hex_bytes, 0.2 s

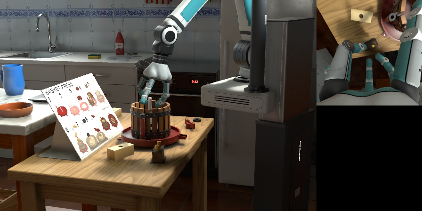R -28 365 1637, -21 98 -6, 98 21 -1, 34, tips 0 -25 147, 111 -36 131, 15 20 146, -15 20 147, -113 -37 129. Base. Camera 578, 0 23 97, 100 2 0

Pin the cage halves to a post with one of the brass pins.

74B9099F563B8777A4C7C800800800800800800800800800800800800800800800800800800
